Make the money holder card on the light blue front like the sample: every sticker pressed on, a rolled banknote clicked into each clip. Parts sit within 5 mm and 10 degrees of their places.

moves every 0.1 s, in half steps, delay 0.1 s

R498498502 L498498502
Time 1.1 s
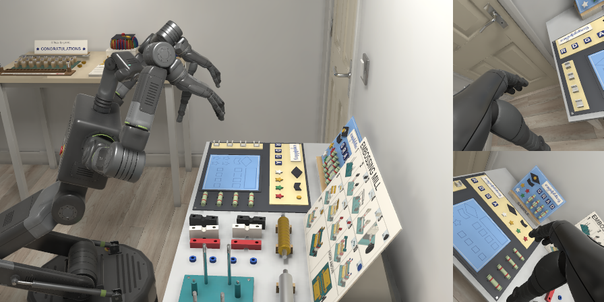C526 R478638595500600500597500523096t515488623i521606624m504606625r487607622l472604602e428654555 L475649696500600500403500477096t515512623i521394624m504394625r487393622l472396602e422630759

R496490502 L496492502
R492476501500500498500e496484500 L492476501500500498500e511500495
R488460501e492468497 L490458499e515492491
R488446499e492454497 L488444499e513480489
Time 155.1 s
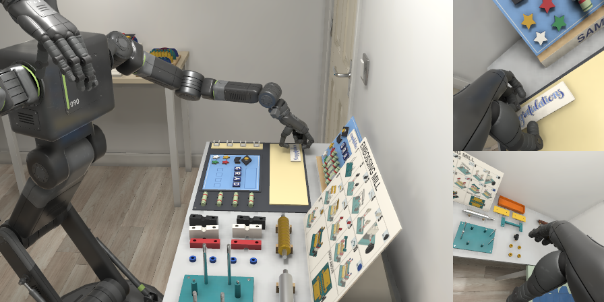C526 R428566467499600500589501455096t515488623i521606624m504606625r487607622l472604602e363582476 L558700662494600501400494507027t517482607i516424608m506456574r490459566l478461559e463648694

hold
hold
hold
L498498498
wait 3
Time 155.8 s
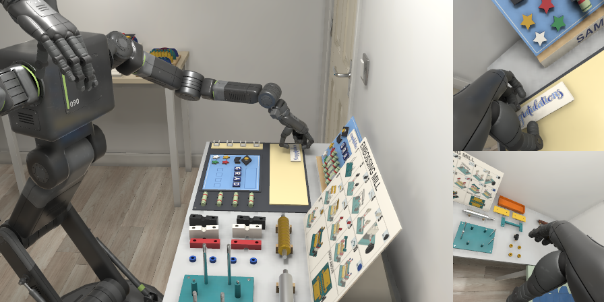C526 R428566467499600500589501455096t515488623i521606624m504606625r487607622l472604602e363582476 L558700662494600501400494507027t517482607i516424608m506456574r490459566l478461559e463648694

L498506500498502500500
L498514502
L498518502
L498514500
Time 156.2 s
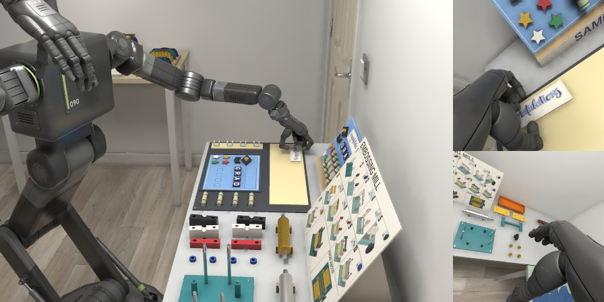C526 R428566467499600500589501455096t515488623i521606624m504606625r487607622l472604602e363582476 L557702662494600500401494508027t517482607i516424608m506456574r490459566l478461559e463649693

L498510500
L498506502
L500502502
hold
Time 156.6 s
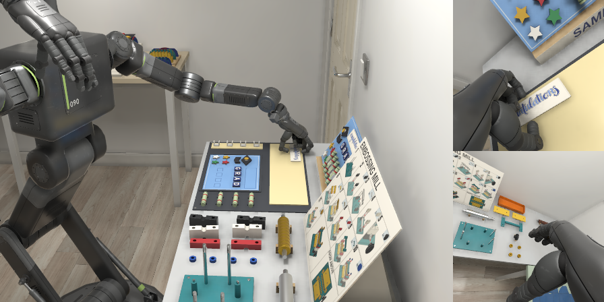C526 R428566467499600500589501455096t515488623i521606624m504606625r487607622l472604602e363582476 L557704662494600500400494508027t517482607i516424608m506456574r490459566l478461559e463649693

hold
Lt500497500i500503500
Lt500495500i500505500
hold
Li500505500
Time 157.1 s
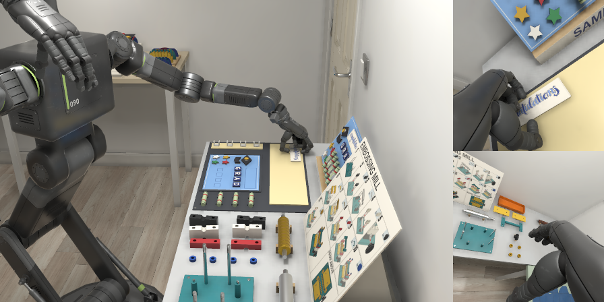C526 R428566467499600500589501455096t515488623i521606624m504606625r487607622l472604602e363582476 L557704662494600500400494508021t517478607i517428608m506456574r490459566l478461559e463649693

Li500505500
Li501505500
Lt500501499i501503499
Lt500497498i501506497m500500498r500500498l501499499
Lt501492497i502510495m500500497r500500497l501500497
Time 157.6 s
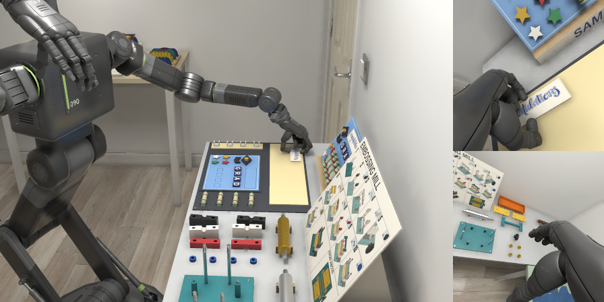C526 R428566467499600500589501455096t515488623i521606624m504606625r487607622l472604602e363582476 L558704662495600500400495508019t517478606i517431608m506456574r490459566l478461559e463649693

Lt501490497i502511495m500500497l501499497
Lt501489497i502513495m500500497r500500497
Lm500500497r500500497l501499498
Lm500500497l500500498
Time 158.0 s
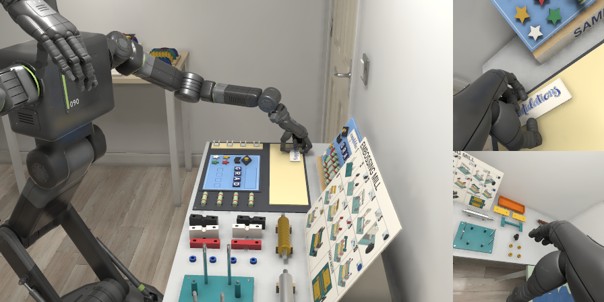C526 R428566467499600500589501455096t515488623i521606624m504606625r487607622l472604602e363582476 L557704662495600500400495508019t517477607i517431608m506456570r490459563l479460556e463649693

Lt501489496m500500497r500500497l500500498
hold
Lm500500497r500499497l500499498
L498498500
L498494500m500500497r500499497l500499498
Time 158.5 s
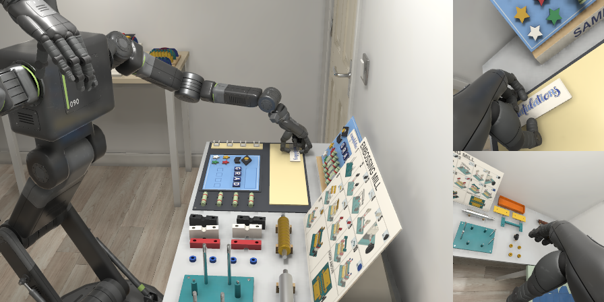C526 R428566467499600500589501455096t515488623i521606624m504606625r487607622l472604602e363582476 L557704662494600500401494508018t517477607i517431608m506456566r490459559l479460554e463649693

L498490502
L500482502
L494478495m500499499r500499499l500499499
L485474486
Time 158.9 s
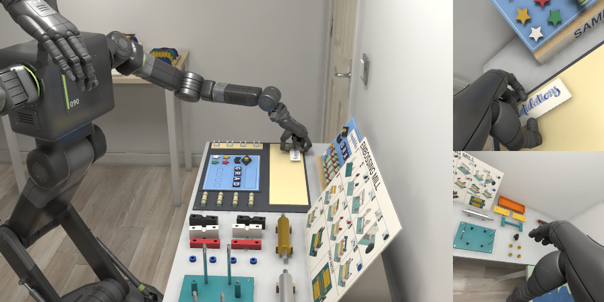C526 R428566467499600500589501455096t515488623i521606624m504606625r487607622l472604602e363582476 L557702662494600500401494508018t517477607i517431608m506456563r490458557l478459552e463648693

L469474471e490496519
L453472453e484498522
L436478437
L423486424
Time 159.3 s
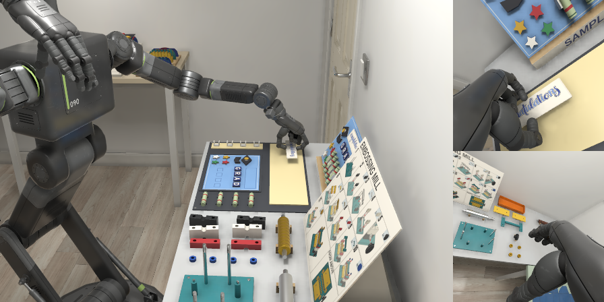C526 R428566468499600500589501455096t515488623i521606624m504606625r487607622l472604602e363582476 L551697655495600500400495508019t517477607i517431608m506455563r490458556l478458551e460648697

L418494417
L418498417
L416502417
L418506417
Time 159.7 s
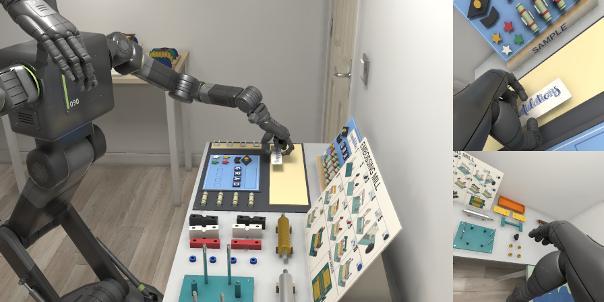C526 R428566467499600500589501455096t515488623i521606624m504606625r487607622l472604602e363582476 L537696641495600500400495508019t517477607i517431608m506455563r490458556l478458551e457652697

L422512422
L427518426
L442520442
L458516459
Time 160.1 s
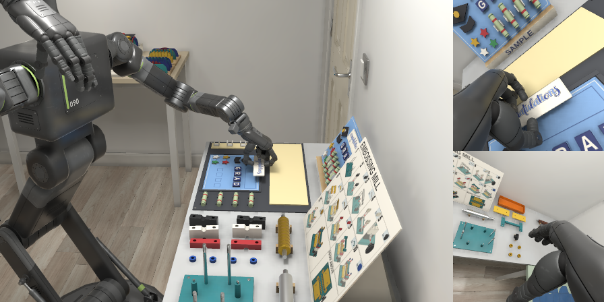C526 R428566467499600500589501455096t515488623i521606624m504606625r487607622l472604602e363582476 L520699624495600500400495508019t517477607i517431608m506455563r490458556l478458551e453660690

L478508480
L489504491
L498500500
hold
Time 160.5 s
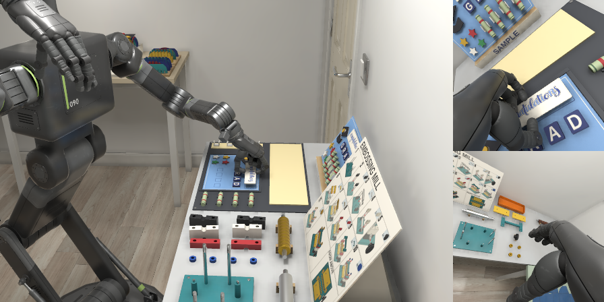C526 R428566467499600500589501455096t515488623i521606624m504606625r487607622l472604602e363582476 L516701620495600500400495508019t517477607i517431608m506455563r490458556l478458551e452662689

hold
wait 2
L502500502
Lt499489495r500499499
hold
